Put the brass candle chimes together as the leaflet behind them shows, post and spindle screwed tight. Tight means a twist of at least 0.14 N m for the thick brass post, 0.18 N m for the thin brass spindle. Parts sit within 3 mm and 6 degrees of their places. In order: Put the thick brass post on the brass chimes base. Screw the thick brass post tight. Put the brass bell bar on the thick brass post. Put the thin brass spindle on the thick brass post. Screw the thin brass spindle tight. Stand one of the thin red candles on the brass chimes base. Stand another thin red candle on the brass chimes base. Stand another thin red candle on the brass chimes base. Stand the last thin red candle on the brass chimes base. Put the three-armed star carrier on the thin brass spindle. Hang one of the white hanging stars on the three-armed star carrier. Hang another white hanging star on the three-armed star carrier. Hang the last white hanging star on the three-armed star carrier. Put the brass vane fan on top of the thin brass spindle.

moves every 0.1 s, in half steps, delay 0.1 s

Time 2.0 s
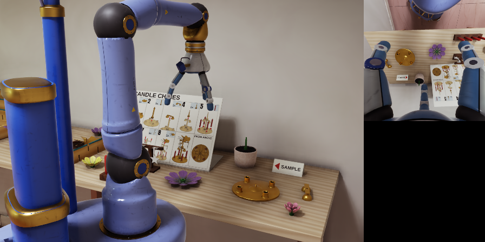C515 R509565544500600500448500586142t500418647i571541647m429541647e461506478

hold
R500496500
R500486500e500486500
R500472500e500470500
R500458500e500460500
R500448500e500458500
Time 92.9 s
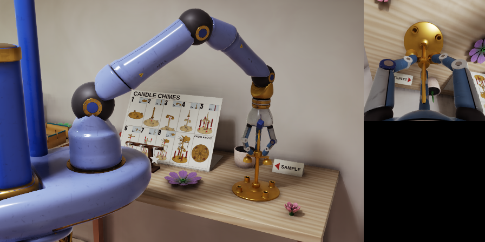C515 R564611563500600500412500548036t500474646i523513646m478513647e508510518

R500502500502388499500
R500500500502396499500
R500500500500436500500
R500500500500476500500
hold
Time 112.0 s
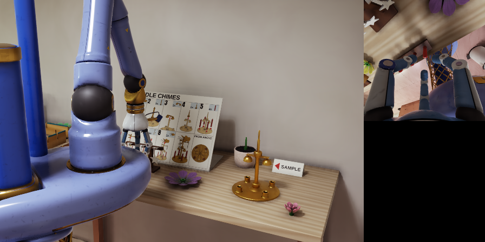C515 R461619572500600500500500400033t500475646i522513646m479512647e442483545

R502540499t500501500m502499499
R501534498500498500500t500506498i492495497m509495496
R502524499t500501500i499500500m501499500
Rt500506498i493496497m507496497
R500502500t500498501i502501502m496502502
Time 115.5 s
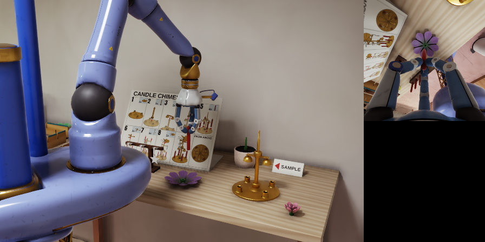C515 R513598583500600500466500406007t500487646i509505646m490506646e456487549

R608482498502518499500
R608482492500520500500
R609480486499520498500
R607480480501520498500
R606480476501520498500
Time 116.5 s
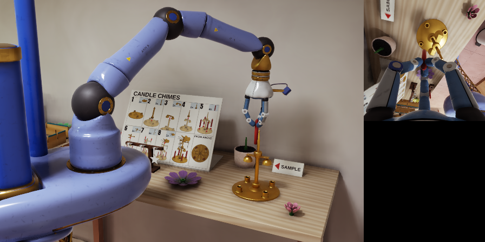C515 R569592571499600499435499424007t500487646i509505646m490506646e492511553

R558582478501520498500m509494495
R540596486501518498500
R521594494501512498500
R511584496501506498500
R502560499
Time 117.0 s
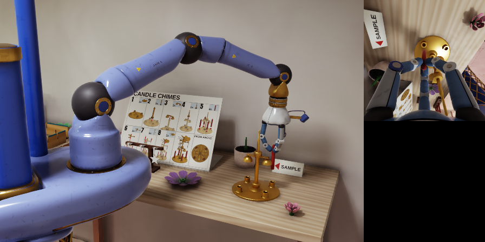C515 R580615567499600500425499433007t500487646i509505646m489506646e504528552

R500536500
R500516500
R500508500
hold
hold
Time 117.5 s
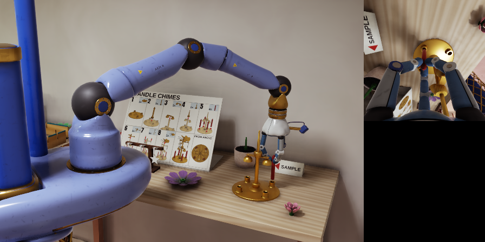C515 R580621567500600500425500434007t500487646i509505646m489506646e504530553

hold
R500500500
R500504500
R500506500502500499500
R501506498
R501506498502500501500
R500508500
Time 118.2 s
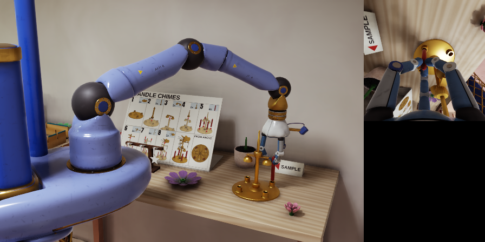C515 R580622567500600501425501433007t500487646i509505646m489506646e505531552

R500508500
R500508500502500499500
R500510500
R500510500
R500510500
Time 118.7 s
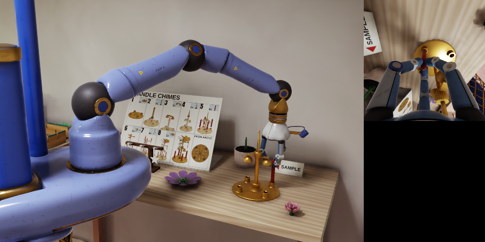C515 R580625567500600502425501434007t500487646i509505646m489506646e505532552

R500510500
R500510500
R500510500
R500508500
R500504500
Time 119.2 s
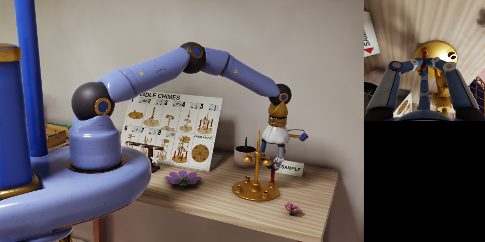C515 R580628567500600502425501434007t500487646i509505646m489506646e506533552

R500502500
R500504500
R500506500
R500500500
Ri492494496m509494495
R500500500
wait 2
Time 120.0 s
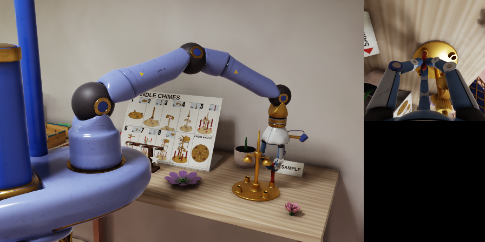C515 R580628567500600502425502434010t500486646i510506647m488506646e506533552

hold
Rt500505498i494496497m505496497
Rt500501500i499499500m501499500
Rt500499500i501500500m499500500
Rt500499500i501501500m499501500
Rt500498499i502501499m498501499
Rt500497500i502501500m498501500
Rt500493500i508504500m494503500
Rt500495500i507504500
Rt500497500
hold
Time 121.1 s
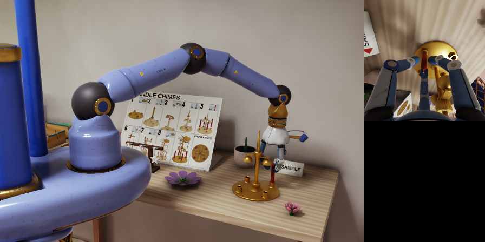C515 R580628567500600502425501434024t500480646i517509646m483509646e506533552

R500492500
R500472500
R498448501t500499500
R496422499
R492404500500498500500
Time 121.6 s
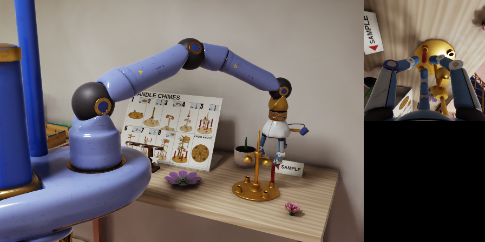C515 R580617567500600502425502434025t500479646i518510646m482510646e504527552

R485394500498490501500
R473396502499482502500
R457400503499478502500
R439414504498476501500
R416436507498476501500
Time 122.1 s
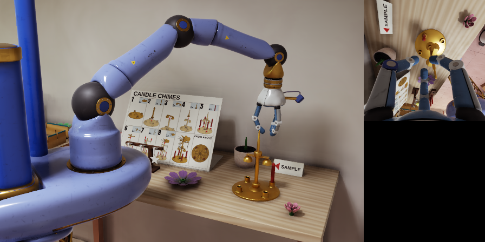C515 R570591568500600502437502423026t500479646i518510646m482510646e492509550

R400458508499478502500
R394480507499478502500
R390494509499476502500
R388502509498476501500
R387504507498478501500
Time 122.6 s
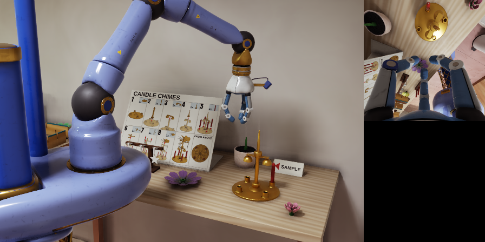C515 R542585570501600502454502411026t500479646i518510646m482510646e470490546

R387506507499478502500
R390510509499476502500
R390512509499476502500
R390514509498478501500
R392516508498478501500
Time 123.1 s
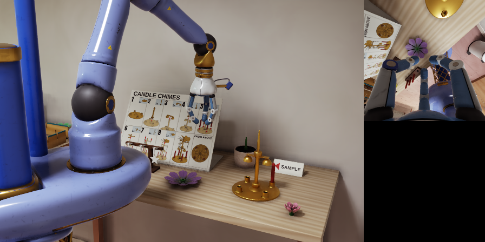C515 R512588573500600501474501403026t500479646i518510646m482510646e454480536

R392518508499478502500
R392520508499478502500
R391522506498478501500
R393524506498476501500
R395528507499478502500
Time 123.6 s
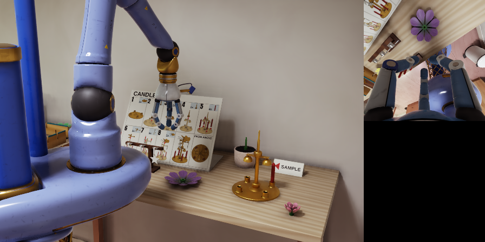C515 R483594575501600500495500400026t500479646i518510646m482510646e445476527

R396532509501478502500
R398538508501478502500
R406548506500478500500
R420560506500480500500
R441570505501484502500
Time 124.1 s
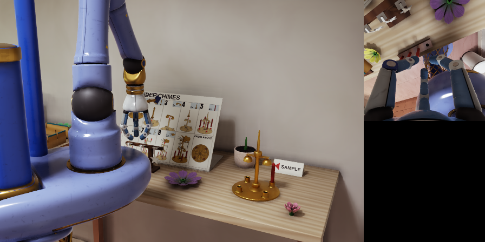C515 R457606577501600500516499401026t500479646i518510646m482510646e439478532

R465566502501490502500
R485546500501494502500
R496526499
R500514500
hold
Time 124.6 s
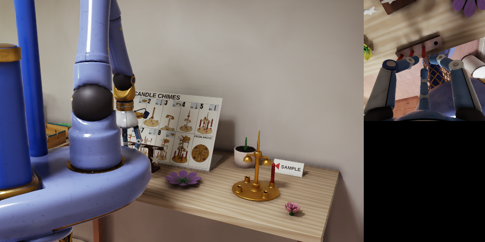C515 R452618577500600499521499402026t500479646i518510646m482510646e438482543

R500500500
hold
R500500500
hold
hold
R500512500
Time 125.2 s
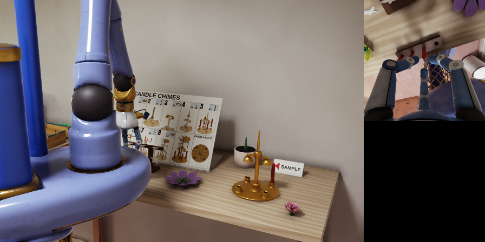C515 R452618577500600500521500402026t500479646i518510646m482510646e439482543

R499524498
R500534500
R500538500
R500534500
R500524500
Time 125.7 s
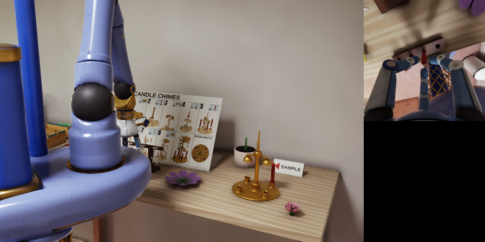C515 R451626577500600499521499402026t500479646i518510646m482510646e440487552

hold
R500502500
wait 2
Rt500504500i496498500m504499500
hold
Rm504498500
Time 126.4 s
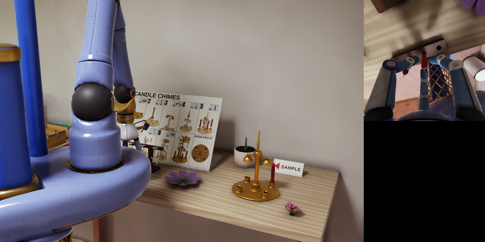C515 R452628577500600500521500402023t500480646i517509646m483510646e441488553

Rt500504500i496498500m503498500
Rt500504500i496498500m503498500
Rm503498500
Rt500504500i496498500m504498500
Rt500504500i496498500m504498500
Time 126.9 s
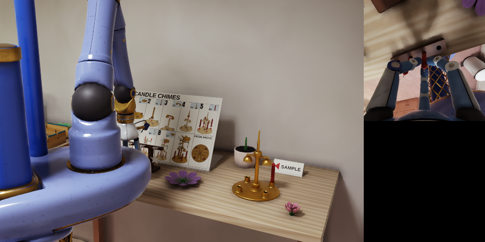C515 R452628577500600500521500402012t500486646i512507646m488507646e441488553

Rt500502500i496498500m502499500
Rt500502499i497498498m503498498
Rt500505497i493496495m508495495
Rt500508496i490494493m511493493
Rm510494494
Rt500507496
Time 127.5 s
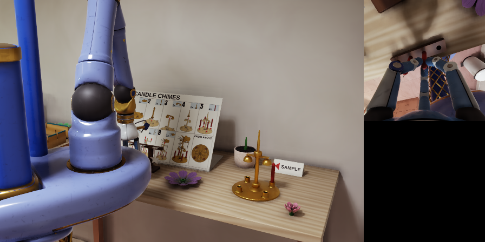C515 R452628577500600500521500402008t500488646i510506646m490506646e441488553

hold
hold
R499480498
R504460499500498500500
R525448492500482500500
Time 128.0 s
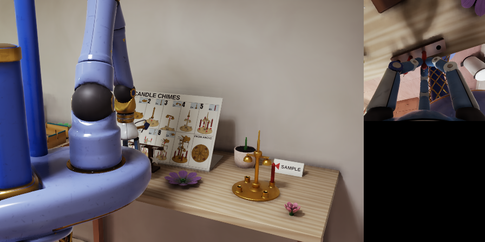C515 R452625577500600500521500402007t500488646i510505646m490506646e440485549

R548446487500462500500
R570456483501450502500
R581468479500442500500
R586476480500440500500
R585480478500438500500
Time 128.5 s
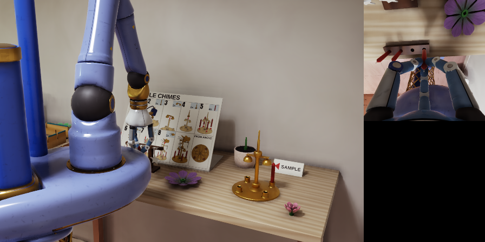C515 R468613573500600501559501419007t500488646i510505646m490506646e450480536

R587482478499438498500
R588484479499440498500
R588486479500440500500
R588488479500438500500
R589490477499438498500
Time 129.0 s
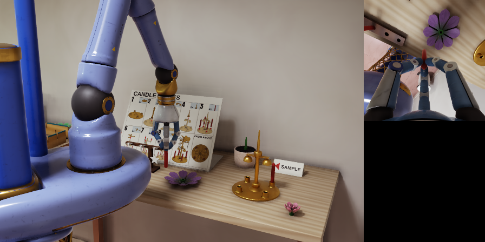C515 R492609567499600500593501464007t500488646i510505646m490506646e460480532

R589492477499438498500
R588494479500440500500
R590496479500440500500
R589496477499438498500
R589498477499438498500
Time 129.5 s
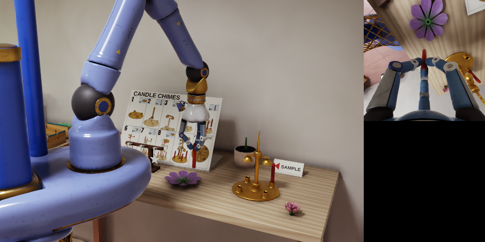C515 R516607561499600500598501520007t500488646i510505646m490506646e474484529

R590500479501438498500
R588504479502440499500
R589506477500440500500
R589506477499438498500
R588508479501438498500
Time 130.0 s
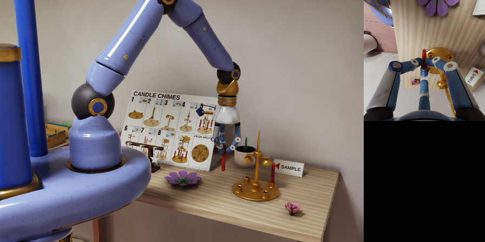C515 R540608555499600500571501570007t500488646i510505646m490506646e489492525

R587512478501440498500
R587520478499440498500
R583528479499442498500
R570538483501452498500
R553544488501464498500
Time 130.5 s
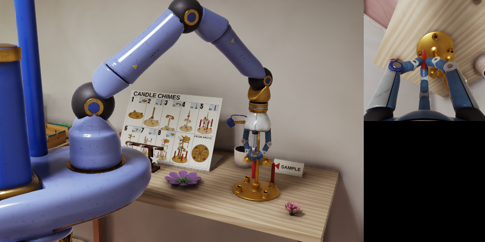C515 R563613549499600499523501597007t500488646i510505646m490506646e505505520

R531538493499480498500
R512528498
R502516501
R501506502
hold
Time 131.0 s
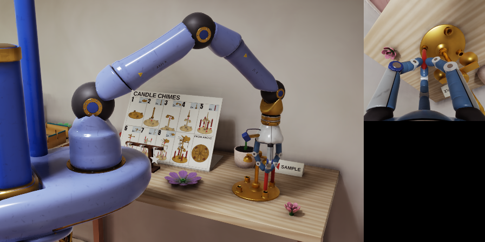C515 R569621547500600499511501599007t500488646i510505646m490506646e509511520

hold
hold
R500500500
R500504500502500499500
R498506501501500498500
R498506501501500498500
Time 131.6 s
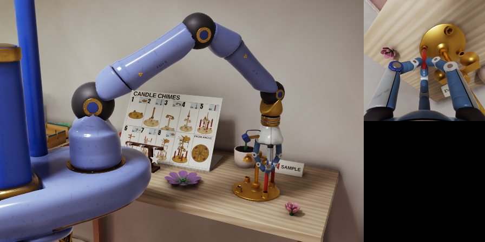C515 R569622547501600500511500599007t500488646i510505646m490506646e509511520

R499506502
R500508500
R500510500
R500510500
R500510500
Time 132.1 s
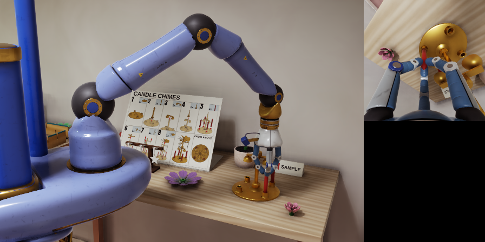C515 R569624548501600500511500599007t500488646i510505646m490506646e510512520

R500510500
R500510500
R500508500
R500508500
Ri492494495
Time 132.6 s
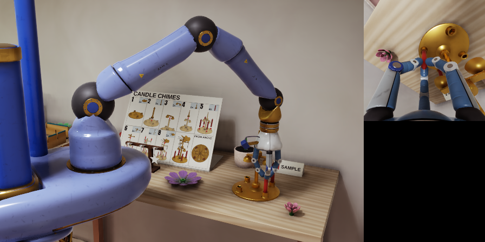C515 R569627548501600500511500599007t500488646i510505646m490506646e511514520

R500504500
hold
R500504500
hold
R500500500
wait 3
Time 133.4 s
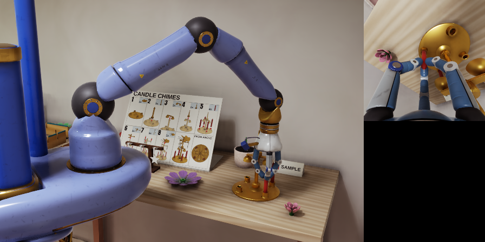C515 R569627548502600500511500599008t500487646i510505646m490506646e511514520

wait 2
Rt500506497i493496496m507496496
Rt500502499i497499499m503498499
Rt500499500i501500500m499500500
Rt500499500i501500500m499501500
Rt500498500i502501500m498501500
Rt500498500i502501500m498501500
Rt500495500i505503500m495503500
Rt500495500i505504500m495503500
Ri505503500
Rt500498501i503502501m497502501
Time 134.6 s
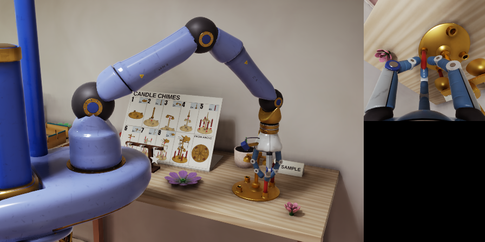C515 R569628548501600500511500599021t500481646i516509646m484509646e511514520

R499496498t500499501
R499482498
R498462501t500499500i500501500
R476448503500506500500
R447446506500512500500
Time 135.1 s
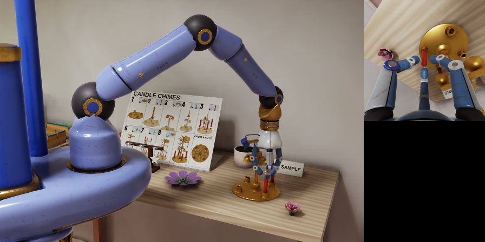C515 R569622548502600500511500599025t500479647i518510647m482510647e507509520

R421460509500518500500
R403478511500522500500
R395492511499524502500
R393496512499524502500
R393498514501524502500
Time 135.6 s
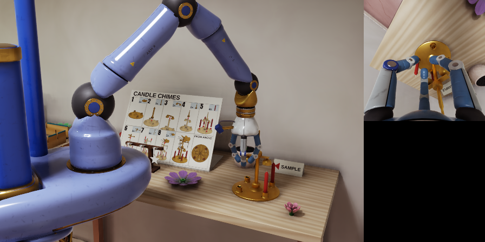C515 R545615550502600500530500595026t500479647i518511647m482510647e492493522

R392498516501524502500
R393496518499524502500
R393496520499524504500
R394498524501524504500
R397498525501524502500
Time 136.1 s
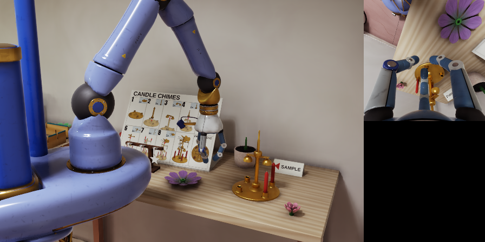C515 R516614555502600500551499586026t500479647i518511647m482510647e476484527

R397498525501524502500
R396498528499524502500
R396498530499524502500
R397498533501524502500
R400498535501524502500
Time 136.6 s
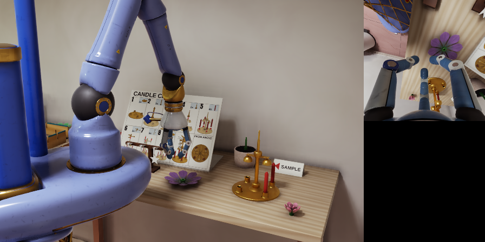C515 R488614563501600499569500572026t500479647i518511647m482510647e461480531

R402498536501524502500
R401498539501524502500
R400498541501524502500
R402500542501524502500
R404502542501522502500
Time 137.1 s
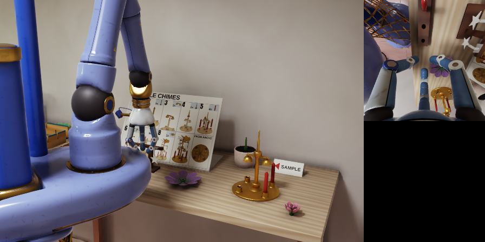C515 R461613574501600499584499555026t500479647i518511647m482510647e449480536

R412508540501518502500
R426514533502512501500
R452518521502506501500
R476516511501502502500
R491510505
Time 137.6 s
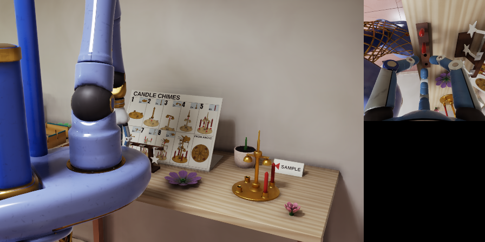C515 R442616582501600500590499544026t500479647i518511647m482510647e442482543

R499506502
R500502500
hold
hold
R498512501
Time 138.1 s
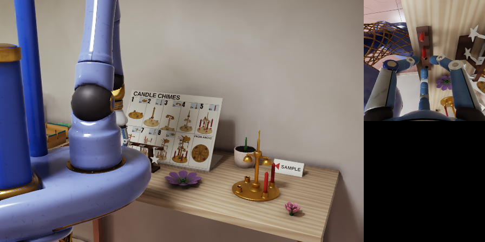C515 R442618582500600500590500544026t500479647i518511647m482510647e442483544

R499524502
R499536502501500502500
R500540500
R500534500
R500524500502500499500
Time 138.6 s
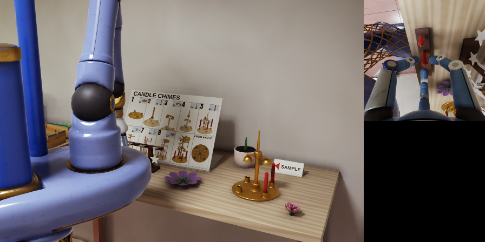C515 R441626583499600500590501544026t500479647i518511647m482510647e443488553

R500512500
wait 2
Rt500503500i498498500m503499500
Rt500505500i496497500m505497500
Rt500505500i496497500
Rt500505500i495497500m505497500
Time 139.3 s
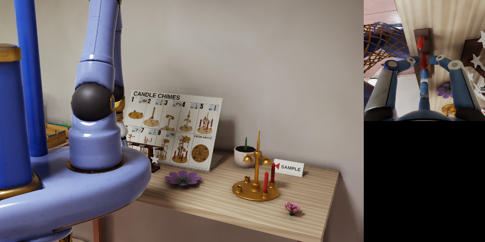C515 R441628583500600501590500544020t500482647i516509647m485509647e442489554

Rt500505500i495497500m505497500
Rt500505500i495497500m505497500
Rt500505500i495497500m505497500
Rt500502499i498499498m503498498
Rt500504497i494496496m507496495
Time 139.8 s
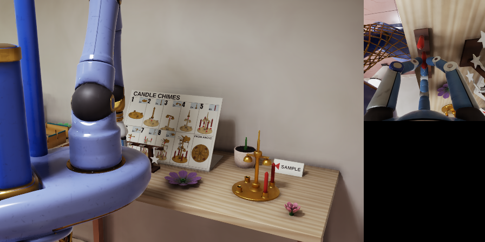C515 R441628583500600501590500544009t500487648i511506648m489506648e442489554

Rt500508495i490494493m511494492
Rt500509495i488494493m512493493
Rm511494494
hold
Ri489494494
